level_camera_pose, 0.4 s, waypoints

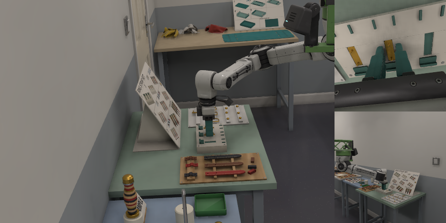R 107 769 1720, 0 100 0, -4 0 -100, 22. Base. Camera 805, -3 36 93, 100 9 0
R527692680500600500496500400022 B500500500

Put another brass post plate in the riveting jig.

R526687683500600500496500400022
